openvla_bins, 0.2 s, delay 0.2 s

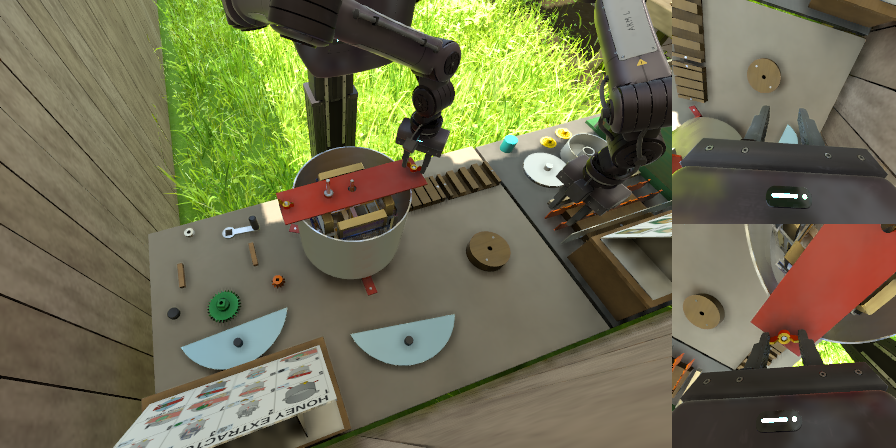R 202 -152 866, 2 52 85, -90 -37 24, 39. L 501 -27 739, 1 52 85, 46 75 -47, 39. Base. Camera 945, -1 -53 -85

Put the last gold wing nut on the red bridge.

128 127 126 128 128 128 3 128 128 128 128 128 128 91 128 128 128
